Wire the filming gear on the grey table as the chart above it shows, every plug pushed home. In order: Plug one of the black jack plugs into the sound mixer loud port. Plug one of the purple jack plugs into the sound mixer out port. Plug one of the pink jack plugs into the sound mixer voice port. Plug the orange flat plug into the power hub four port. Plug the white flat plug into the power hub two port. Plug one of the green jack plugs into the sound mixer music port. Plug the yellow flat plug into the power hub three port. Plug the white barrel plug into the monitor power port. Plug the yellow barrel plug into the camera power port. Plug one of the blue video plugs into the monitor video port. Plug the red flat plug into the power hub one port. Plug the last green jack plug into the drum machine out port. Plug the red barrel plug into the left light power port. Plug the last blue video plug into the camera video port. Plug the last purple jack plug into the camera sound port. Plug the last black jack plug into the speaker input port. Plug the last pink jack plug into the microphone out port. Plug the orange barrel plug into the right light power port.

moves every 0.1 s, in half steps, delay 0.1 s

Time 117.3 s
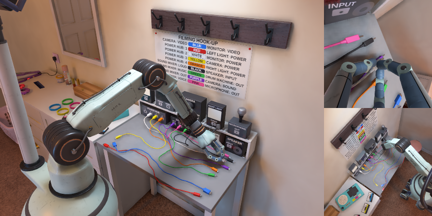C530 R562703475561570462484464408004t500488646i504503643m491510646e483590466

hold
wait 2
R482494516500492500500
R460488535500480497500t500507497i498499499m507491495
R443482550500472497500
R433480560500466497500
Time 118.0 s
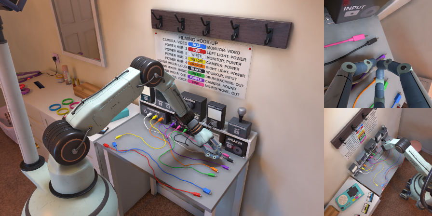C530 R558701479564570467491464407004t500488646i504503643m491510646e480587467

R431480563500464497500t500508496i499499499
R429480562498464496500
R429478562498464496500
R430478564500462497500
R431478563500464497500
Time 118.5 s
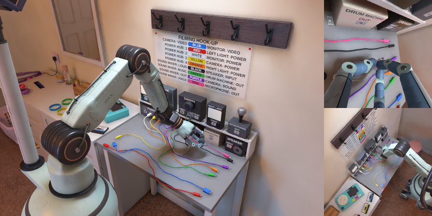C530 R539696496574567489521463410003t500489646i504502643m491510646e468576472

R432480561500464497500i498499499m508490495
R431480563501464498500
R432478561501464498500
R431478563501462496500i499499499m507490494
R431478563501462496500
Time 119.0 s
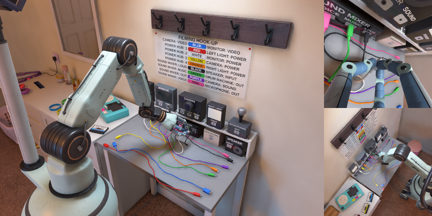C530 R520689514575565516549462422003t500489646i504502643m492510646e456569475

R432480561501464498500t500509496i498499499m508490494
R434478562502464497500t500508496i499500499m506490495
R434478562502464497500t500509496i498499499m508490494
R434478562501464498500t500510495i496498498m509489493
R433480560503462500500t500511494i495497497m510488492
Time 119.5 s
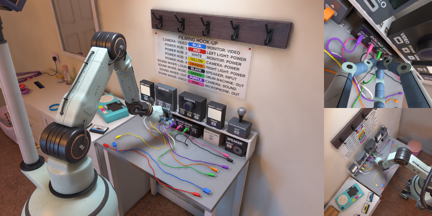C530 R500683532567562542572460443003t500489646i505502643m492510646e447564476

R432480561504462498500t500509495i497498498m508489493
R435478564504464498500t500510495i496498498m509488493
R441480563502466497500m510487493
R466490560501474498500
R495500555502484501500m510487492
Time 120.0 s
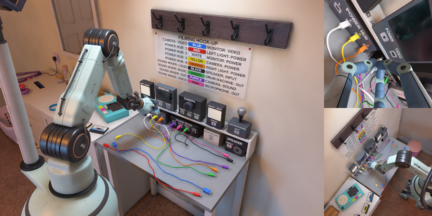C530 R483678548552559562585460467003t500489646i504502642m492510646e440561476

R515504542502492501500t500509496i498499499m508488494
R519506528t500508496i499500500m506489494
R512504514i500501500m506489495
Rt500508496
hold
